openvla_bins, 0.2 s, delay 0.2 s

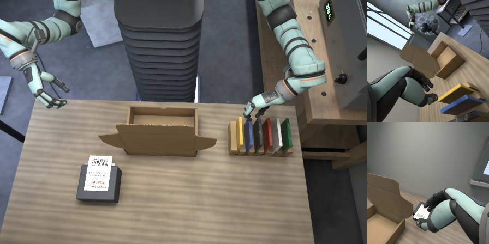R -336 -74 782, 64 37 67, -3 88 -47, 28, tips 13 19 104, 17 59 105, 3 60 105. L 216 -19 856, -10 59 80, 96 -14 23, 14, tips 13 -26 104, 18 -53 105, 4 -53 105. Camera 977, 1 -39 -92

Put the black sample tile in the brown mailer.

128 128 128 128 128 128 89 128 128 128 128 128 128 128 128 128 140 141 145 124 135 144 47 128 128 128 128 128 128 128 128 128
